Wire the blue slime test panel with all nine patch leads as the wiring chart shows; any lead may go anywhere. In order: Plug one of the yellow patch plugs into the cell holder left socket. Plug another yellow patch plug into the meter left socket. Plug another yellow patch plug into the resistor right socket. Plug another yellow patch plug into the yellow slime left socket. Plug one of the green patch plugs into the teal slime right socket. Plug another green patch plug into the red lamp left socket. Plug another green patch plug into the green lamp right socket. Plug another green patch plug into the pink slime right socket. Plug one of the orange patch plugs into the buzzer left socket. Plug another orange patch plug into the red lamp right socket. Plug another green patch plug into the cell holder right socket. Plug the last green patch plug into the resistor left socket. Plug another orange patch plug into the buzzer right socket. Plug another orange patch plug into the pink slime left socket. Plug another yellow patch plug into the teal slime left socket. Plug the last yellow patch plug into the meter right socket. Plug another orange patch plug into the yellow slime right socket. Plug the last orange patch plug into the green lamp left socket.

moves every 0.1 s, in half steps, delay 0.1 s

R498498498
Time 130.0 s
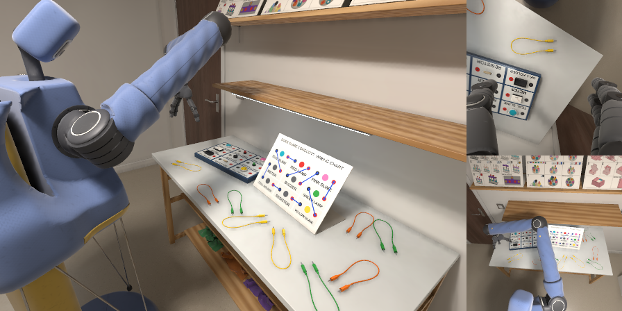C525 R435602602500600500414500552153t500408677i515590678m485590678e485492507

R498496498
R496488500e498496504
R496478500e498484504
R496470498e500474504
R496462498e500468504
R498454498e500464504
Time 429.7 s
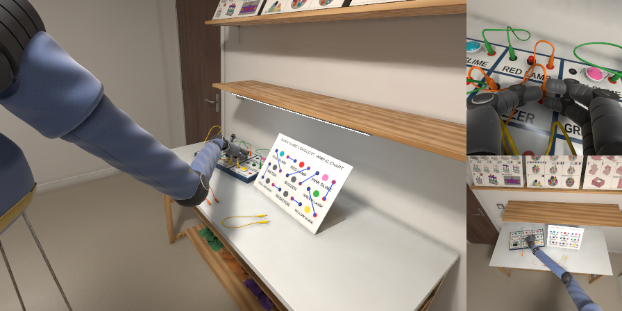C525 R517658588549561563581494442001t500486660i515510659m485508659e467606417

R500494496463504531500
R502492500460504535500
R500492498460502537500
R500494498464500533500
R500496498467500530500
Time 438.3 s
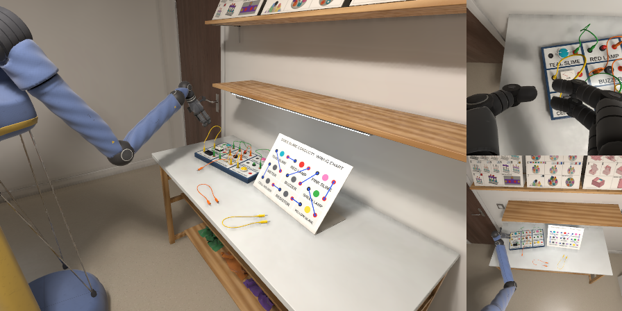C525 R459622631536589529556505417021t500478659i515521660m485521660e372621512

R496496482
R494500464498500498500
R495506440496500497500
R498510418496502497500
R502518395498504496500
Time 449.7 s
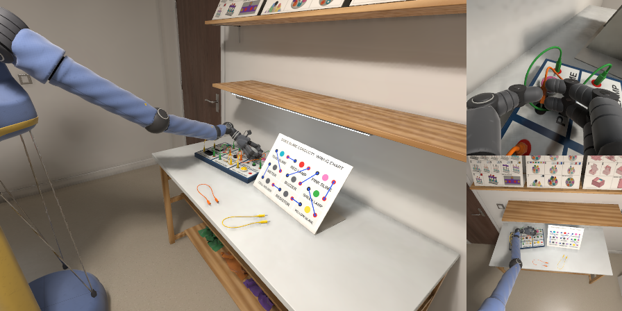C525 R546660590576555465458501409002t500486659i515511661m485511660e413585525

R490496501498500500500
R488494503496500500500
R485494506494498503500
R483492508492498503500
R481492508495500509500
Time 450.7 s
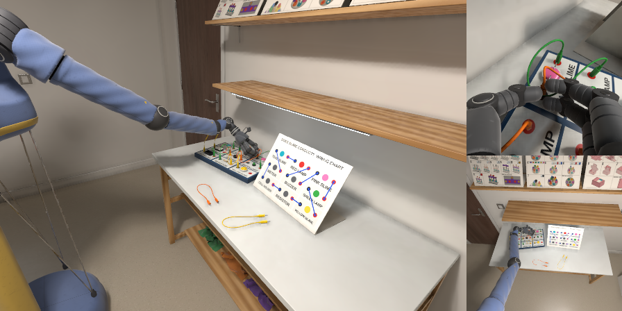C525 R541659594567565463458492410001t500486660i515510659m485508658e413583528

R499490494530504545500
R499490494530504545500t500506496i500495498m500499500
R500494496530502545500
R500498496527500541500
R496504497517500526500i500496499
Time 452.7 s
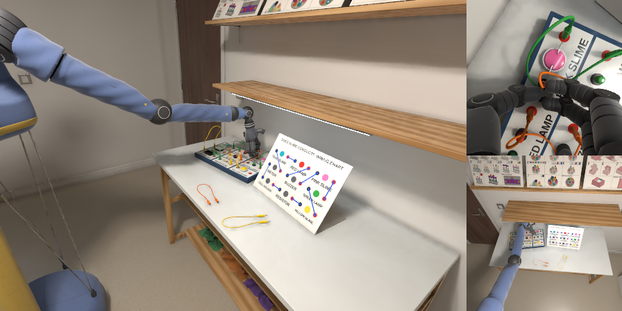C525 R540660594524597489458500409000t500485659i515510657m485507658e417576530

R497498494t500494499i500509503m500512502
R497496494t500492500i500511504m500513502e510486501
R497492494i500513505
R497488494i500511504
R492482499t500499500i500503500
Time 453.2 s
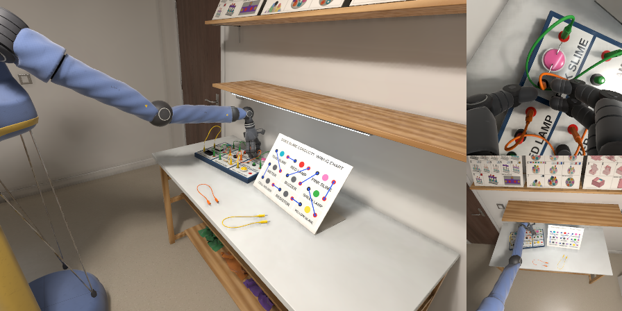C525 R540660594523597489458500409020t500478659i515520660m485520660e417577528

R486480502
R476468505i500498499
R471452508500498500500
R468444500496488500500i500499500
R468446484492476501500
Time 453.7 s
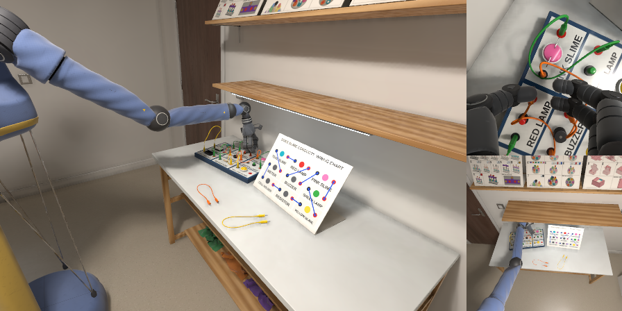C525 R534651595524596489461499408021t500477659i515521660m485521660e414584524

R476462454486454500500
R485482429480432500500
R493502408474416501500
R496514396468408502500
R487512395464404502500
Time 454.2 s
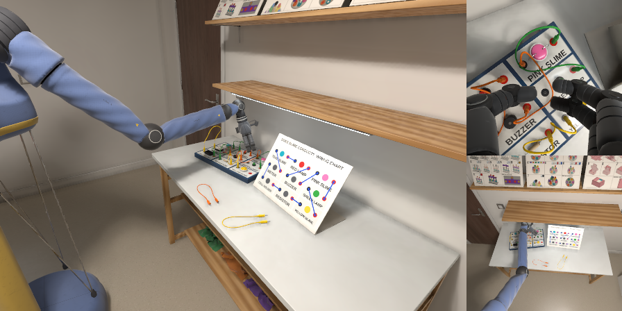C525 R530648576532594488523480405021t500477659i515521660m485521660e410600499

R474502398464404504500
R452488405463406507500
R435478411461408507500
R422472417459408507500
R416468419459408507500e439548445
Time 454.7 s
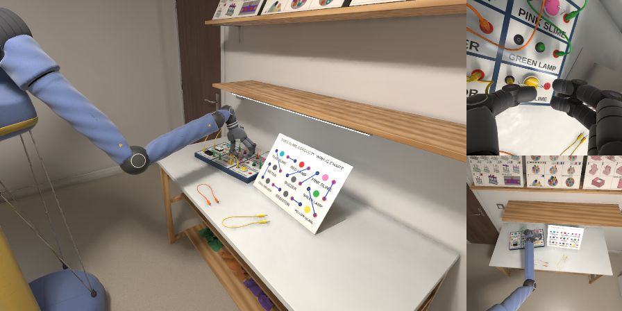C525 R519646554539591487582459460021t500478659i515521660m485521660e402612477

R414466420457410507500e431546464
R416466419455412507500
R421468425455418507500
R430474434459428509500
R448480452469448508500
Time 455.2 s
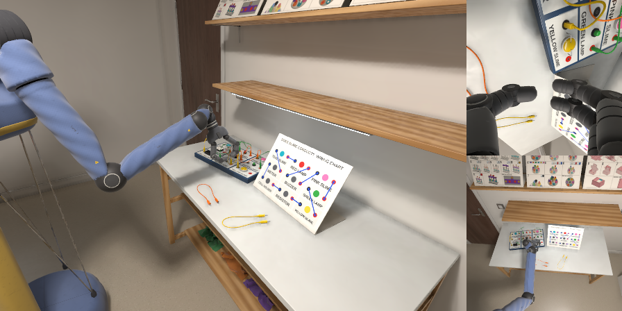C525 R496637531546588487578467553021t500478659i515521660m485521660e377627465

R464486468478468505500
R482492484488484503500
hold
hold
hold
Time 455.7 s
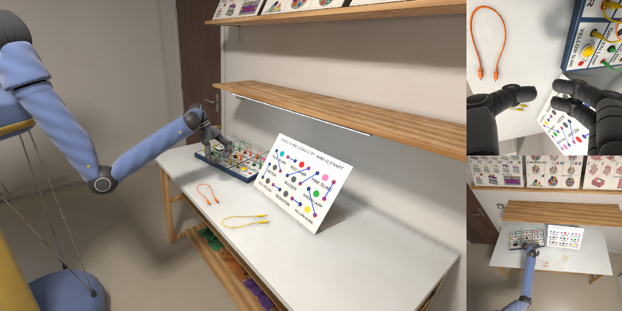C525 R492635527546587486569475568021t500478659i515521660m485521660e372630467

hold
hold
R496496502
hold
hold
hold
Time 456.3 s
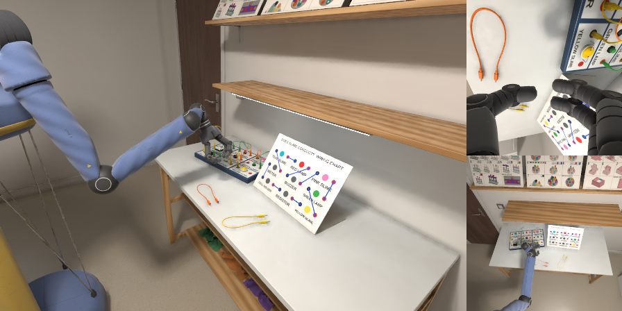C525 R491635528546587485569475568021t500478659i515521660m485521660e372629467

B500500497
B500500489
B501501477
B502502465
B502502454
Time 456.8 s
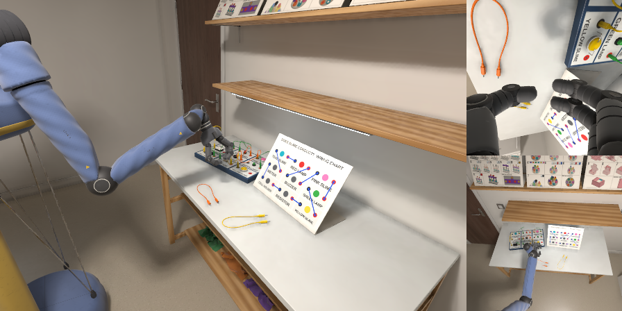C525 R494635517545587483572475564021t500478659i515521660m485521660e372629460

B502502444
B502503436
B502503429
B502503424
B503504422
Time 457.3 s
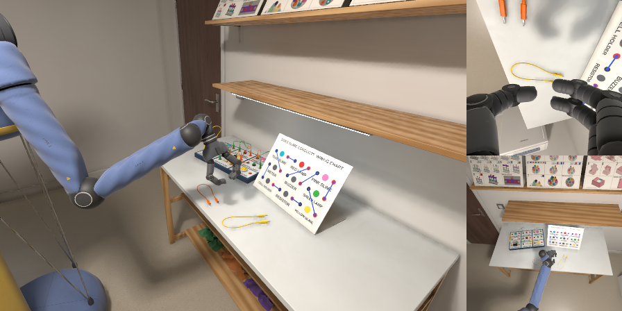C525 R499635463540588473585475546021t500478659i515521660m485521660e367629434

R498498500 B503504422
B503503423
B502503427
B502503433
B502503441
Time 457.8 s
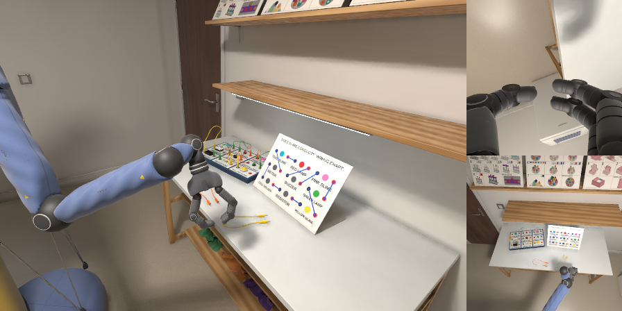C525 R488636397531588463595475521021t500478659i515521660m485521660e353629408

B502502450
B501502461
B501501473
B501501485
hold
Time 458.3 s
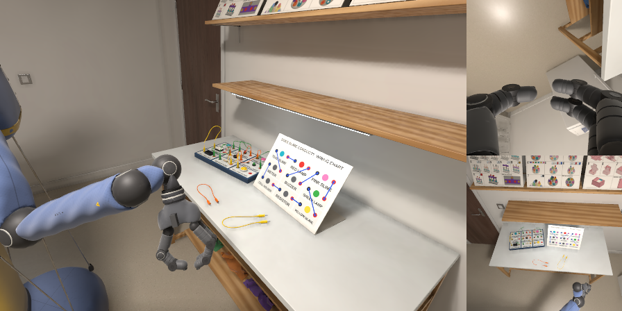C525 R475636365526588459597475506021t500478659i515521660m485521660e345629397

hold
hold
hold
R502498514500494500500
R510500531500486502500
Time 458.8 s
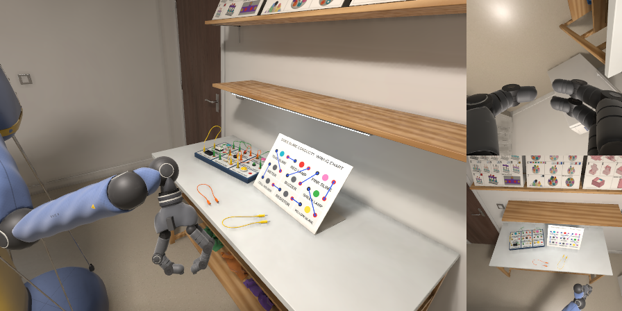C525 R474636364525587459597475506021t500478659i515521660m485521660e345629397

R521502554503474508500
R533506573504462514500
R549514591504452518500
R560520598507444521500
R568522597509440523500e594468614
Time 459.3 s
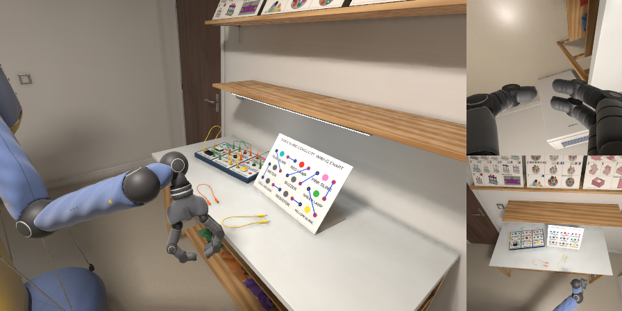C525 R484639383527592470592485537021t500478659i515521660m485521660e357628417

R572522594511438523500e604454608
R574522594513438523500e603446588
R574524594515436520500e599440569
R573524592516436516500e595434549
R573522592518436512500e592430529
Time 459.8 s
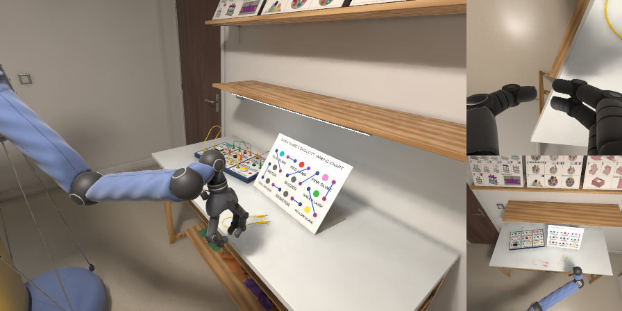C525 R503646406519598493562494578021t500478659i515521660m485521660e379618438

R573522592519436508500e590428507
R574522594519436504500e588426481
R571522592516442502500
R567518589510450501500
R560512581500462500500
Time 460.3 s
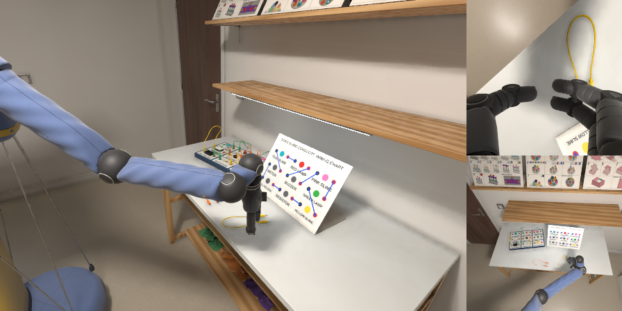C525 R526654435506598518505482598021t500478659i515521660m485521660e406595437

R553510576490476501500
R542508565480488502500
R532506553478496501500
R522502536482498498500
R514498518488500497500
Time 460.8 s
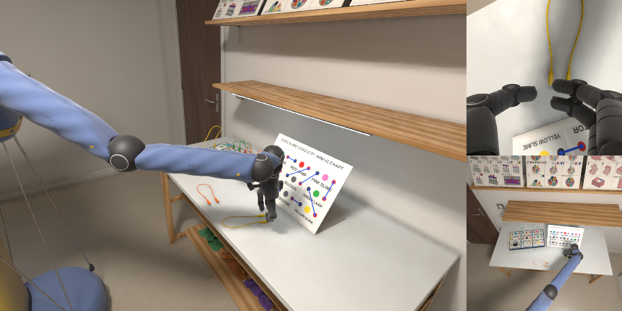C525 R539657452499600504488496599021t500478659i515521660m485521660e418579431

R503496508
hold
hold
R496496500500500500500
R496496502
